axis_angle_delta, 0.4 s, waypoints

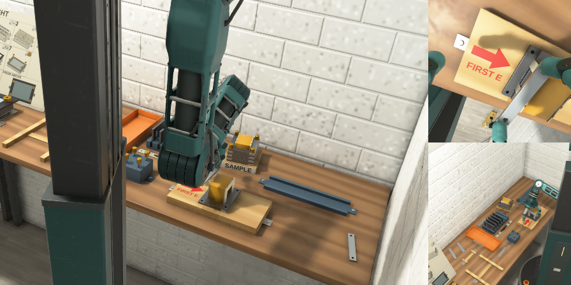R 97 251 103, 1 0 -100, 88 -47 1, 105, tips 0 -70 153, 49 28 153, -49 28 153. Base. Camera 88 -767 794, 3 85 -52, 100 2 9

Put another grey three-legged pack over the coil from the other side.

position: -0.4 0.1 -3.5; rotation: 0.04 0.04 1.00 4.4; gripper: 9.0; thumb: 0.0 0.1 0.0; index: -1.5 -0.8 -0.1; middle: 1.5 -0.8 -0.1
base: 0.0 0.0 0.0
